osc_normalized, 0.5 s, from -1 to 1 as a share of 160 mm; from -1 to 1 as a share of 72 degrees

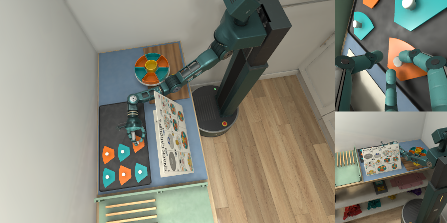R 647 398 53, 6 70 -71, -7 -71 -70, 31, tips 0 -24 152, 20 12 152, -21 12 153. Base. Camera 434 668 1117, 1 -37 -93, -99 14 -6

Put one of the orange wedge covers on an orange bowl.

[0.001, 0.001, -0.119, 0.007, -0.001, 0.000, 0.58, 0.000, 0.000, 0.000, 0.000, 0.000, 0.000, 0.000, 0.000, 0.000, 0.000, 0.000, 0.000]
